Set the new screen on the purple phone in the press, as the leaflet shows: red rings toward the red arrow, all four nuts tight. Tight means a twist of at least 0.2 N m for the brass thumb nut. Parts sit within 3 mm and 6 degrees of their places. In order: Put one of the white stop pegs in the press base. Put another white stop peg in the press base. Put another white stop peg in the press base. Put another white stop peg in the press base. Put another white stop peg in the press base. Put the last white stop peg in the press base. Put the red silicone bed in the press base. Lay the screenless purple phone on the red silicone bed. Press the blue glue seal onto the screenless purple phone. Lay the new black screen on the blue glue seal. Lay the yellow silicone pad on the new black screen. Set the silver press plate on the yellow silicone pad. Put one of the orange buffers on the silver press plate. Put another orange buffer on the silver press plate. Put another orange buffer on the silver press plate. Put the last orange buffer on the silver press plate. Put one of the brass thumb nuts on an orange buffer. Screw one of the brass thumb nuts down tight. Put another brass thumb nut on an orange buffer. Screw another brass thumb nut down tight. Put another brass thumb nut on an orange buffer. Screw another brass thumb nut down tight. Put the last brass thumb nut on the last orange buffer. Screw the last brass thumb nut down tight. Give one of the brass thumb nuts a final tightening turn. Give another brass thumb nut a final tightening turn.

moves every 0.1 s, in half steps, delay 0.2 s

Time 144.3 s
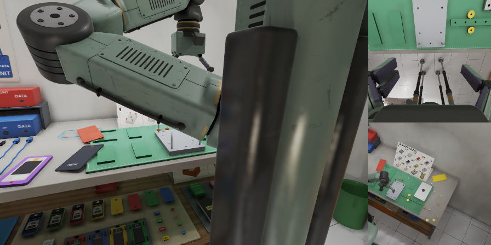C516 R504518402500600500594500534120e455495336

hold
B504497500
B515490500
B529481500
B538474500
B539473500
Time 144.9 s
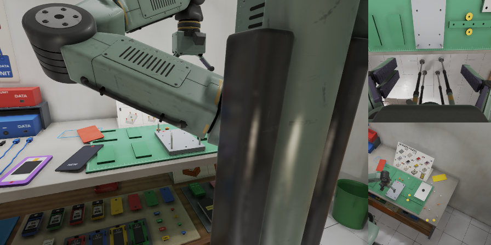C516 R505517405500600501594500534120e455495338

B532478500
B518488500
hold
hold
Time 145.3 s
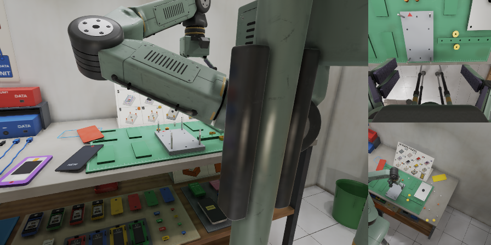C516 R509518424500600500594500534120e460495356

hold
hold
hold
hold
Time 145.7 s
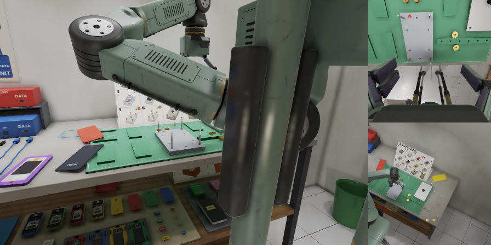C516 R509518423500600500594500534120e460495357

R494512515500498500460e503490497
R488526536500496500460e507480499
R479542558500494500460e507490516
R474550571500494500460
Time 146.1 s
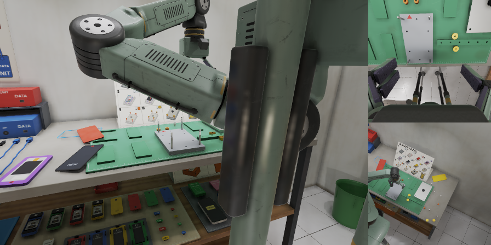C516 R508519425500600500594500535118e460494357

R470558581500492500460
R468562586502492501460
R468562584502492501460
R469562587502492501460
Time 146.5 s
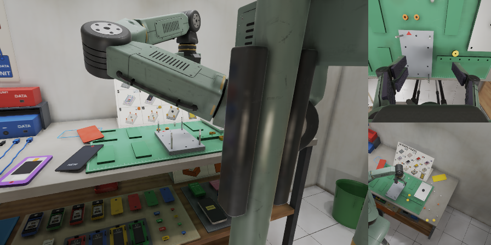C516 R503530440500600499592500540086e461495364

R470562585502492501460
R470560585504490501463
R468562584502490501500
R471556579502492501500
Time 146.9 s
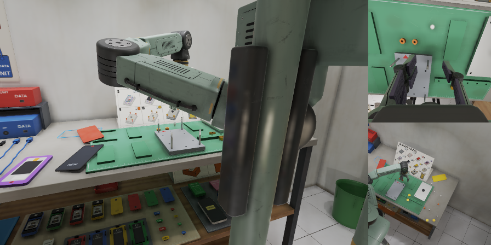C516 R497543458501600499589500545050e463501375

R477546562502494501500
R485530543
R492514520
R497504507
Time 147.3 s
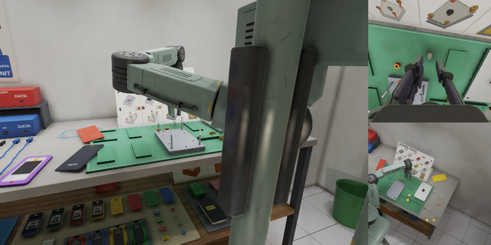C516 R491554473501600499587500550026e467507387

R500500500502498501500
hold
hold
R501510496
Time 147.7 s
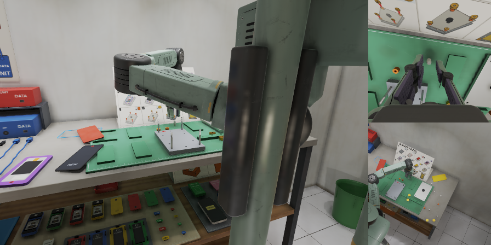C516 R491555475500600500586500551026e468508388

R503520493
R503530493
R501530496
R501528498
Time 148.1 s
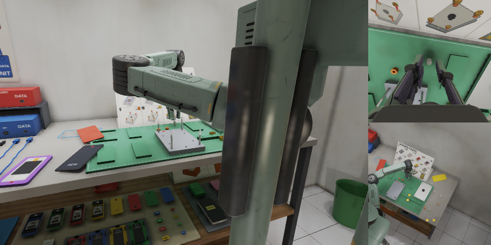C516 R491558474500600500586500551026e467509387

R500524500
R500514500
hold
hold
